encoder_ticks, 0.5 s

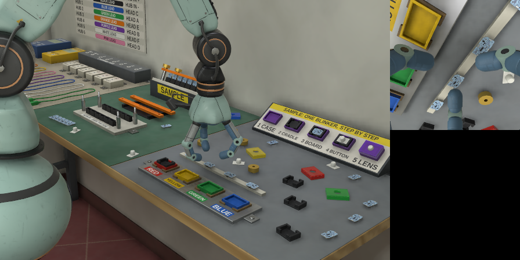R joints 25 24 122 9 27 -33, 344 -170 850, -1 1 -100, 100 1 -1, 48, tips 0 -32 133, 28 16 133, -28 16 133. Torso joints 253. Base. Camera -369 -965 1327, 60 71 -36, 76 -65 0
2330,2316,3439,2147,2354,1671,48,0,-32,133,28,16,133,-28,16,133,253,0,0,2048

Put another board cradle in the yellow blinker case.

2413,2463,3137,2133,2511,1590,48,0,-32,133,27,16,133,-28,16,133,253,0,0,2048
